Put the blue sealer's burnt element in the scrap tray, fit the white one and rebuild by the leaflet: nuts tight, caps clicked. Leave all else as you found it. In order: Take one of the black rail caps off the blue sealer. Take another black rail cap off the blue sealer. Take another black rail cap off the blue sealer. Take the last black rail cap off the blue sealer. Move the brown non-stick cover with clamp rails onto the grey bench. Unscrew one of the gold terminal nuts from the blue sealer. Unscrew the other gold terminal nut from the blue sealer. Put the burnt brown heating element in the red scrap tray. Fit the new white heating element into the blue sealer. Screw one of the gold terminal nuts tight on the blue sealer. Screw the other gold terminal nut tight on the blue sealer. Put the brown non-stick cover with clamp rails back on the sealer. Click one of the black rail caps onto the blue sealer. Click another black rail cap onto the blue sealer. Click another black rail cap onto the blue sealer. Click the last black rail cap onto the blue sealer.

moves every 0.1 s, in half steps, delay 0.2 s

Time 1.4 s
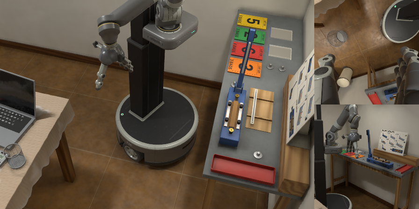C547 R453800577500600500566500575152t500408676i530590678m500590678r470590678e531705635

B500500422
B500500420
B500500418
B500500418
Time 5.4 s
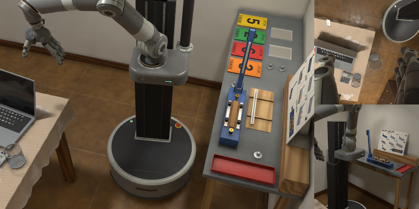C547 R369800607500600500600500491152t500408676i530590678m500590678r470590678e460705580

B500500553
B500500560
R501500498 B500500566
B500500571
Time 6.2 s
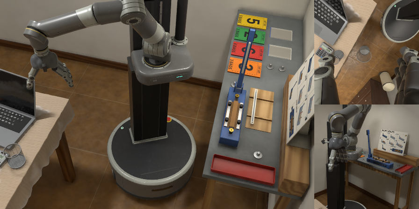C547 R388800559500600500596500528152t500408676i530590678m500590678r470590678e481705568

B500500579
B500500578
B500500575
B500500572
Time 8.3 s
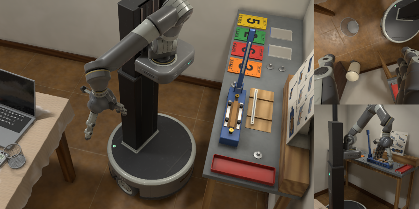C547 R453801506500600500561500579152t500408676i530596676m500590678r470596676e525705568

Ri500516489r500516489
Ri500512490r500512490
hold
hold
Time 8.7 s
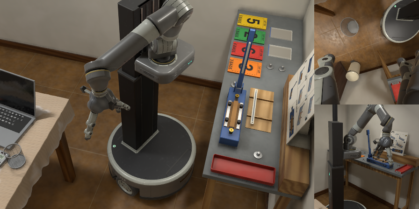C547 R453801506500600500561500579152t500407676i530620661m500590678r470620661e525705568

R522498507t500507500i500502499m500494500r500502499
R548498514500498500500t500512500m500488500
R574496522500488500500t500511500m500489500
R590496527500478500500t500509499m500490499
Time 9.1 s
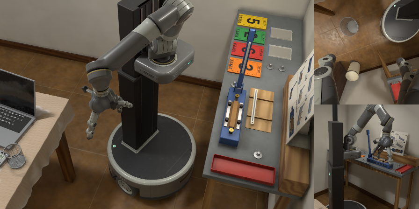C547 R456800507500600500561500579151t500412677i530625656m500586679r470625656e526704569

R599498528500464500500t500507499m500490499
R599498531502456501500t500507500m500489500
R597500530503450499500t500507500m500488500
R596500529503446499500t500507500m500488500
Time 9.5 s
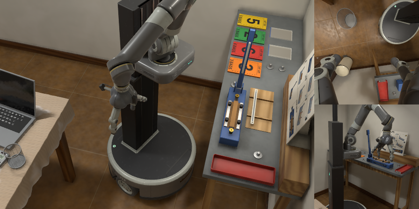C547 R476800512500600499543501590124t500423676i530625657m500571678r470625657e532697584

R592498527501442498500t500508500m500488500
R591498528501440498500t500508500m500488500
R587500528503440499500t500508499m500488500
R586500525503438499500t500509500m500488500
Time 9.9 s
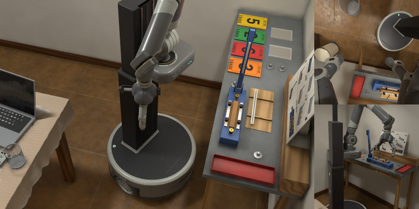C547 R497800519500600499502501600101t500431676i530625657m500556678r470625657e527690603

R586500525500436500500t500509500m500488500
R585500527500436500500t500510500m500488500
R582500527501436498500t500510500m500488500
R585500524501434498500t500510500m500488500
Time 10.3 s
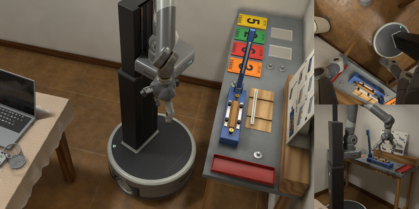C547 R516800524499600499454500589077t500441676i530625657m500542678r470625657e515688613

R583500526501432498500t500511500m500489500
R582498525501434498500t500512500m500495500
R582500525501434498500t500512500m500496500
R582502525501432498500t500512500
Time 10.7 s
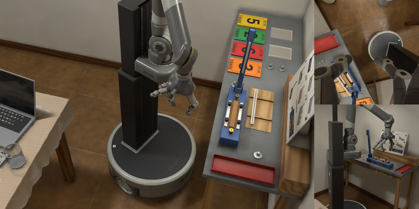C547 R534800530500600499416500555052t500453676i530625657m500528678r470625657e510688616

R582504525501432498500t500513500
R582504525501434498500t500503499m500495499
R582506525500434500500t500513496i500496503m500480493r500496503
R582510525500434500500t500503500i500499500m500499500r500499500
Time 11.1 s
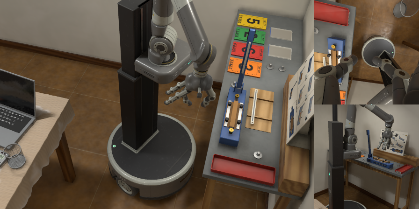C547 R553800536500600500400500505035t500467676i530625657m500525678r470625657e513688615

R582514525501434498500t500512497i500497503m500489496r500497503
R582516525501436498500t500500501i500503498m500511503r500503498
R582520525501438498500t500499501
R582524525499438497500
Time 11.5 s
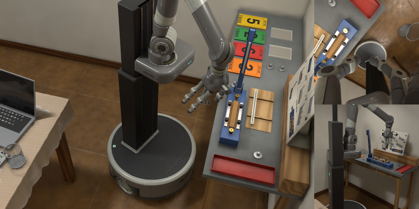C547 R571803541499600500410499455016t500475674i530623658m500514675r470623658e522688614

R582532525499438497500
R580540524501440498500
R578550522501444498500
R572560521499446497500
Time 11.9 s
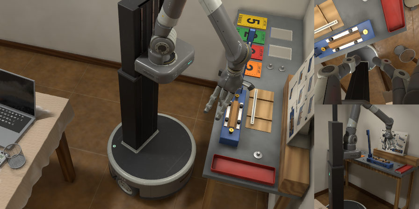C547 R589809546499600500441499419029t500472675i530625657m500525678r470625657e535690614

R565572518499448497500
R554582516499454497500
R541592510499464497500
R527592506499476497500
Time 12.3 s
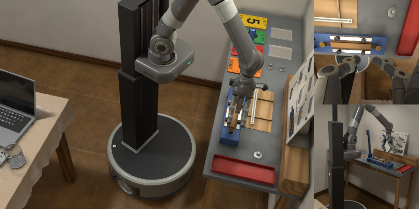C547 R605824551499600500479500402029t500472676i530625657m500525678r470625657e551695611

R512578503499488497500
R503558499e535524490
R498530499e521512497
Re506502499
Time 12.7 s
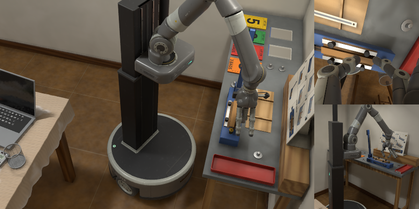C547 R610842553499600501496500400029t500472676i530625657m500525678r470625657e564703607

R498500499
hold
R500502500
R500510500
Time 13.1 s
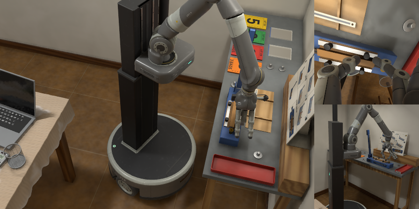C547 R610845553500600500495500400029t500472676i530625657m500525678r470625657e567704606

R497520501499500502500
R498526499
R500526500t500503500m500497500
R500514500t500504500m500496500
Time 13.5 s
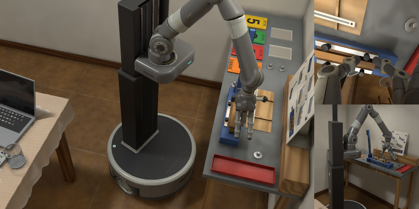C547 R610848553500600500495500400029t500472676i530625657m500525678r470625657e569705606

Rt500504500
Rt500504500m500496500
R500500500500502500500t500504500m500496500
Rt500504500m500496500
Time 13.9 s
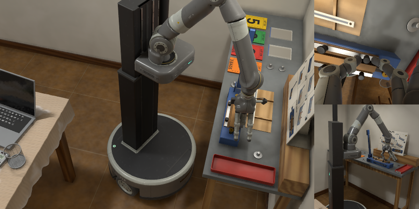C547 R610850553500600500495500400022t500476675i530625657m500521678r470625657e571707605

R500500500500500500500t500504500m500496500
Rt500501500m500501500
Rt500507498i500498502m500488496r500498502
Rt500515494i500495505m500476489r500495505
Rt500521490i500491508m500467483r500491508
Ri500491507r500491507
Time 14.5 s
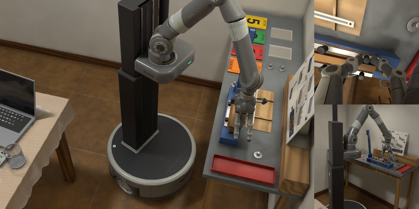C547 R610850553500600500495500400015t500480676i530625657m500518678r470625657e571707605

Rt500521491i500492506m500468484r500492506
R500498500i500492506r500492506
R500496500i500492505r500492505
Ri500493505r500493505
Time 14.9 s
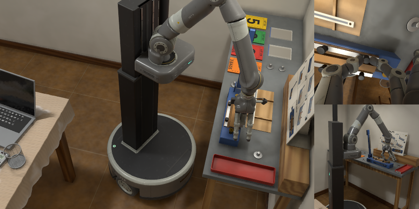C547 R610850553499600500495500400012t500481675i530614666m500517677r470614666e571707605

R500494500
Ri500496502r500496502
R500494500i500501499r500501499
Ri500502499r500501499
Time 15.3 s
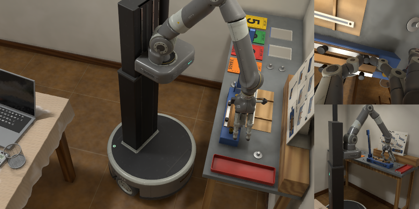C547 R610850553499600500495500400011t500481675i530607671m500516677r470607671e571707605

R500492500i500498501r500498501
Ri500497502r500496502
R500496500i500499500r500496502
R498494499i500499500r500496502
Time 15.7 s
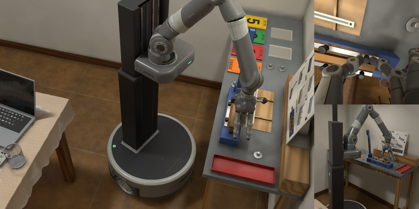C547 R610849553500600500495499400011t500481675i530606671m500516677r470605672e570706605

R498492499
R500490500i500496502r500497502
Ri500495502r500497501
hold
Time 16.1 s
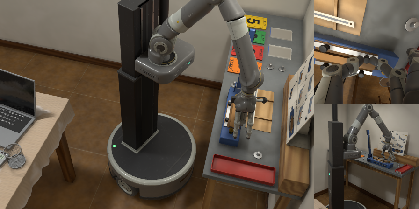C547 R610848552500600500495499400011t500481675i530603673m500516677r470600674e569706605

Ri500496502
Ri500496502r500497501
R499498502t500519491m500470485
R493486507t500516493m500474488
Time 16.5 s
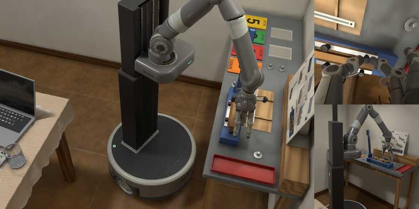C547 R610847552500600500495500400011t500481675i530597675m500516677r470597675e569705606

R482476517t500515494m500476490
R464478541500506500500t500513495m500478491
R450488563500516500500t500512495m500480491
R448496580500522500500m500480492
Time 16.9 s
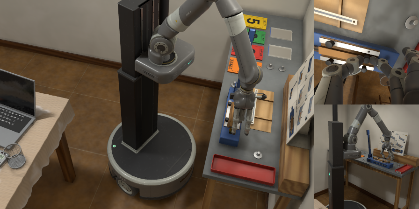C547 R607844555500600499494499400012t500481675i530595676m500517678r470595676e566703607

R453500591500526500500t500511496m500481492
R464500596502528501500
R476504599502530501500t500510496m500482493
R489520598501528503500
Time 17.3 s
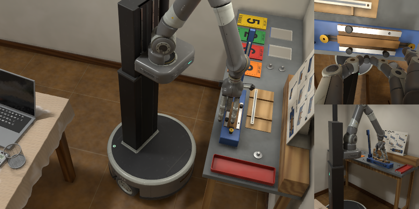C547 R596843574500600499476499403012t500481675i530595676m500517678r470595676e555696616

R499538590501524503500
R503562562500516500500
R503580533501510498500
R500572512
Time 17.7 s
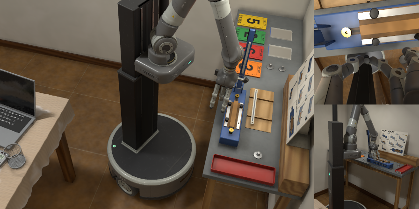C547 R594849594499600499458499409012t500481675i530595676m500517678r470595676e552695625

R499554502
R500538500
R500526500t500508497m500487495
R500512500t500503499m500495498
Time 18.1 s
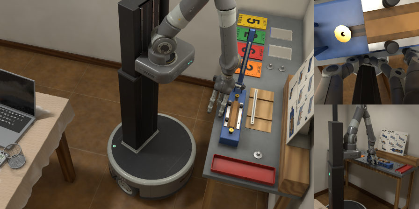C547 R594864597499600500455499411012t500481675i530595676m500517678r470595676e567702622

R498504499500498500500t500499500m500501500
Rt500498500m500502500
R501500498500502500500t500497500m500503500
Rt500496500m500504500
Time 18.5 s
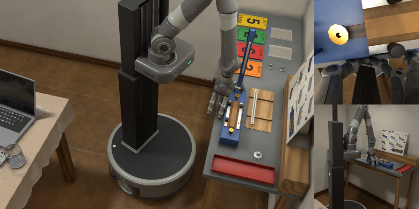C547 R594866597500600500456499410015t500480676i530595676m500519678r470595676e570704620

R500500500t500495500i500515492m500504500r500515492
Ri500519489r500517491
Ri500519489r500517490
R500496500t500497500i500516489m500502500r500516489
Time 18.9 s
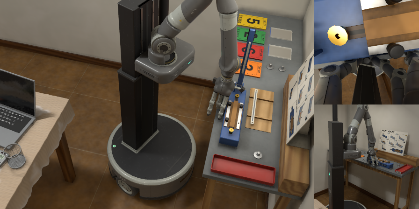C547 R594866597500600500455499411024t500475676i530602673m500523678r470602673e570704620

R500482500t500498500i500511491m500502500r500513490
R498464499i500507494r500509493
R494442494i500505496
R490424482r500503497
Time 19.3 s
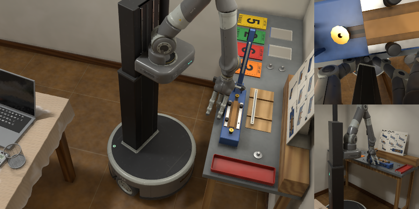C547 R595863596500600500455500411029t500473676i530620661m500525678r470622660e568703621

R482420455
R474428426
R480454399
R492480385
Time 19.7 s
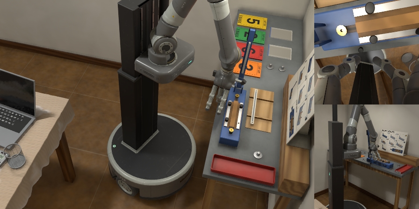C547 R591847590500600500455500411029t500472676i530623659m500525678r470624657e553695624

R510496385
R527502396
R529506423
R523510450
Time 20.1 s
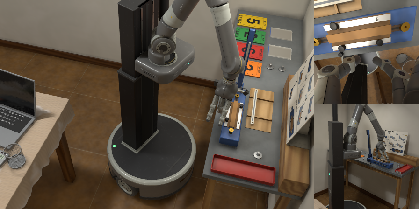C547 R591843566500600500455500411029t500472676i530623659m500525678r470625657e553695616

R513506477
hold
hold
hold
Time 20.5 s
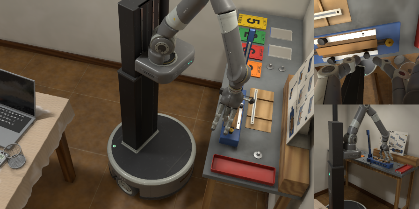C547 R595844556499600500455500411029t500472676i530623659m500525678r470625657e561700610

R501512498
R500524500
R500528500
R500524500t500504500m500496500
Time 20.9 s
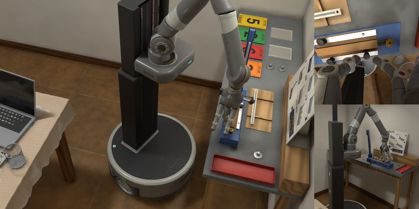C547 R595846556499600500455499411029t500472676i530623659m500525678r470625657e562700610

R500514500500498500500m500495500
Rt500504500m500495500
Rt500504500m500495500
R500500500501504498500t500504500m500495500
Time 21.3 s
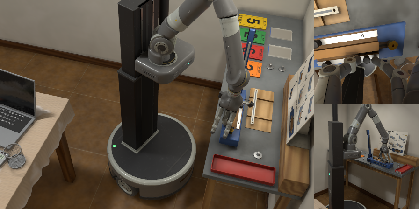C547 R595850556499600500455499410023t500475676i530623659m500522678r470625657e565703608

R500500500t500504500m500495500
R500500500500500500500t500504500m500500499
Rt500503499i500501499m500493498
Rt500511496i500498501m500480492r500494505
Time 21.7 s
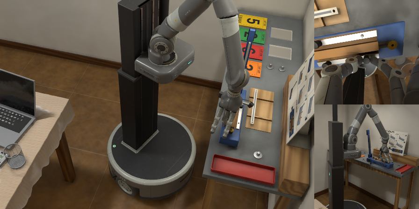C547 R595850556500600500454500411016t500479676i530623659m500518679r470625657e565702608

Rt500518492i500495504m500468485r500493506
Rt500521490i500492506m500466482r500492506
Rt500522490i500494505r500492506
R499498502i500496503r500492506
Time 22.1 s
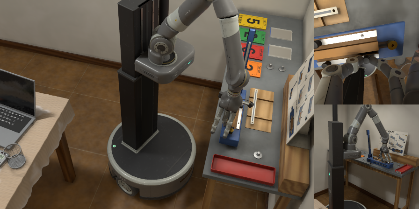C547 R595850556500600500454500411012t500481675i530616664m500516678r470619661e565703608

R499496502t500521491i500498501r500492505
Rr500492505
R500496500i500498501m500466483r500492505
R500494500i500495503r500492505
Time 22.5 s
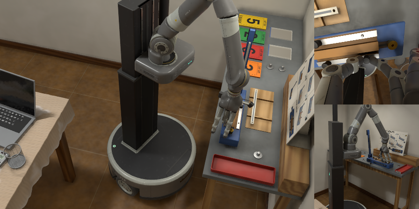C547 R595850556500600500455500411012t500481675i530609670m500516678r470609668e565702608

Ri500494503r500492505
R499494502i500495503r500493504
R499492502i500496502
Ri500496502
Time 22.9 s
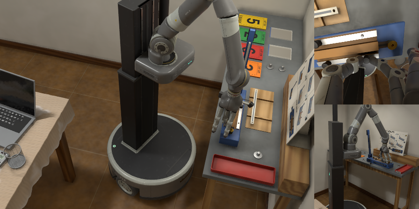C547 R595850556500600500455500411012t500481675i530603673m500516678r470600674e565702608

R500498500
R500496500i500497501
R500494500
R500490500i500497501
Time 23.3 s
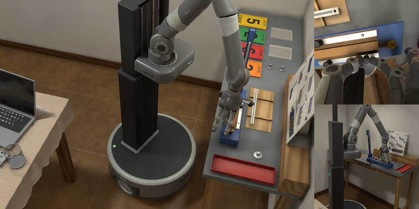C547 R595849556500600500454500411012t500481675i530599675m500516678r470597676e564702608

R500490500i500497501
R500494500
hold
hold
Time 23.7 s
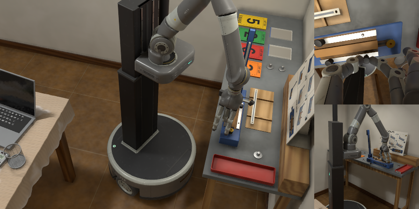C547 R595847556500600500454500411011t500481675i530596676m500516678r470597676e563701609

R499486509t500518492m500471485r500499500
R496474524t500516493m500474488
R488478554t500514494m500476489r500499500
R482492583t500513495m500478490r500499500
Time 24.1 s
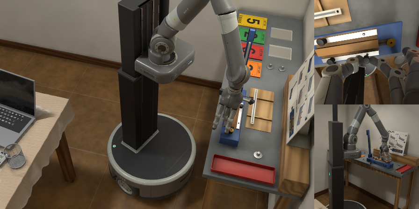C547 R595845558500600500455500411012t500481675i530595676m500516678r470596676e562700610

R483512596500498500500m500479491
R483532592t500512495m500480491
R488562562m500481492
R496584528t500511496
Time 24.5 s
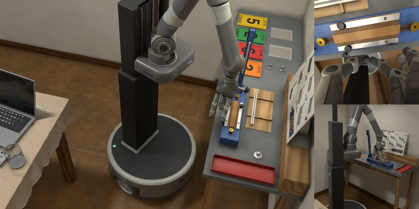C547 R592845576500600500455500411012t500480675i530595676m500516678r470595676e554695618

R497578508
R497558501m500482493
R498538499
R501526498t500508497m500487495
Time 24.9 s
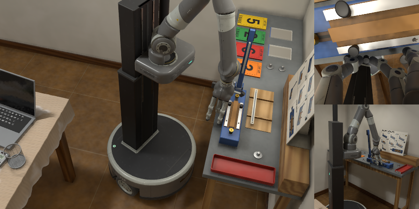C547 R591861582499600500455499411012t500480676i530595676m500516678r470595676e565701616

R501514498t500503499m500495498
R500504500500498500500t500499500m500501500
R500500500500500500500t500498500m500502500
R500500500t500497500m500503500
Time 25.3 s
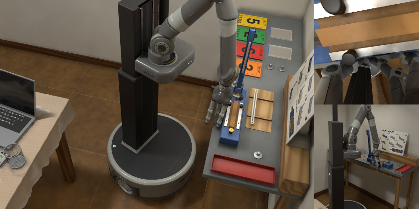C547 R591866582500600500455500411014t500480676i530595676m500517678r470595676e570705611

Rt500496500m500503500
Rt500495500i500514493m500506500r500514493
Rt500497500i500520489m500504500r500520489
Ri500520488r500520488
